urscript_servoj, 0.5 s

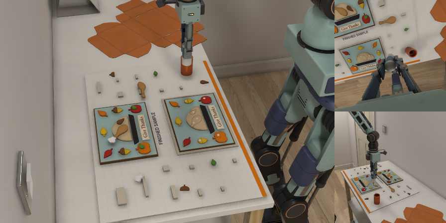R joints -2 28 -31 120 24 38 -44, 407 -163 180, 0 1 -100, -1 -100 -1, 30. Torso joints 439. Base. Camera 711 1060 1018, -14 -74 -66, -98 20 -1
servoj([-0.0414, 0.4907, -0.5362, 2.0927, 0.4121, 0.6654, -0.7681])
rq_move(199)
set_torso([0.439])
set_base([0.000, 0.000, 0.0000])

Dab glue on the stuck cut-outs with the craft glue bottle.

servoj([0.2068, 0.5477, -0.5230, 1.9991, 0.4152, 0.7041, -0.9833])
rq_move(208)
